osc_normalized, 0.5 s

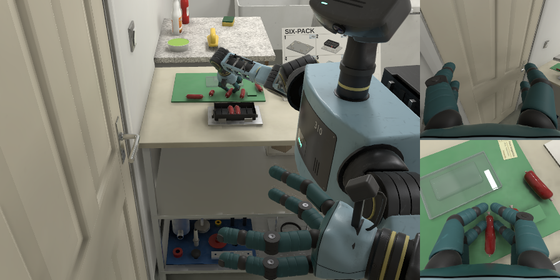R 139 -846 35, -30 -50 -81, -86 51 0, 2, tips 19 -10 131, 19 8 130, -19 13 132, -19 -13 131. L 327 337 473, 78 -62 -7, -63 -78 -5, 112, tips 19 66 131, 19 -66 131, -19 -66 131, -19 66 131. Base. Camera 422 668 817, -10 -82 -57, -99 13 -1

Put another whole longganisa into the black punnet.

[-0.003, 0.002, 0.102, -0.005, -0.003, 0.007, 0.88, 0.000, 0.000, 0.000, 0.000, 0.000, 0.000, 0.000, -0.006, -0.003, 0.000, 0.008, -0.002, 0.000, 0.000, 0.000, 0.000, 0.000, 0.000, -1.00, 0.000, 0.000, 0.000, 0.000, 0.000, 0.000, 0.000, 0.000, 0.000, 0.000, 0.000, 0.000, 0.000, 0.000, 0.000]
